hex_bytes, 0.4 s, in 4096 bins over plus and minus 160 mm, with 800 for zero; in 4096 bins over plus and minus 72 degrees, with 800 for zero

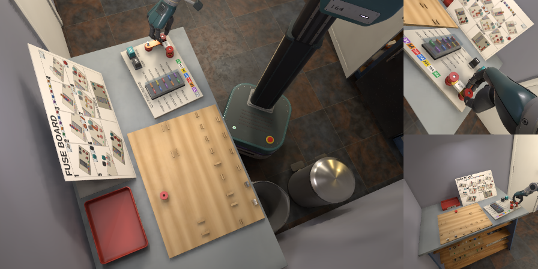R -63 984 708, 0 100 -1, -71 0 -71, 18, tips 14 30 124, 24 64 125, 5 64 125, -10 40 63, -21 39 57. Base. Camera 1045, 8 95 31, 100 -8 0

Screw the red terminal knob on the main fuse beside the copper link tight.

8047FE8158017F8A44FCB80680E7FF7F97EA7F97FD7F28108017FF7DC7FB8047E2800800800
